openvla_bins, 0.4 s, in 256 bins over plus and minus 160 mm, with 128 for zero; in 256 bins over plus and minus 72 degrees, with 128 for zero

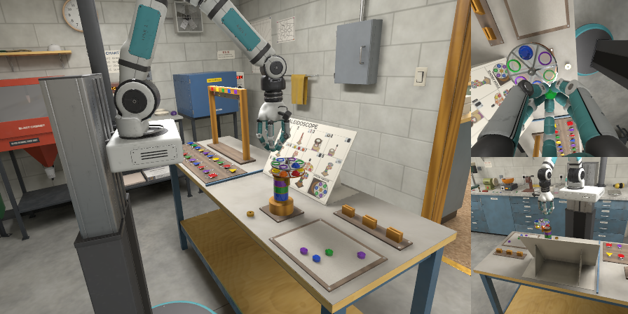R 130 -38 948, 6 95 32, -79 -15 59, 17, tips 0 -15 147, 16 -6 147, 10 15 147, -10 13 147, -14 -4 146. Base. Camera 535, -6 -95 -32

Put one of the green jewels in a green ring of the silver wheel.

131 138 127 129 127 128 4 128 128 128 128 128 128 128 128 128 128 128 128 128 128 128 128 128 128
